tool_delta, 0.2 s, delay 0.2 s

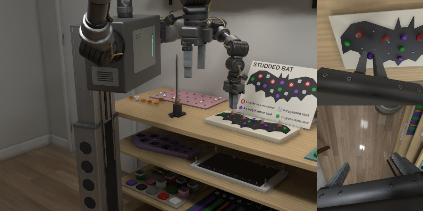R 98 229 1094, 0 100 0, 38 0 92, 110. L 358 585 1883, -1 100 0, 47 1 -88, 16. Base. Camera 679, -1 29 96, 100 2 0

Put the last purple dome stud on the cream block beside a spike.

R500500499 L500514519500500500484 B500500500
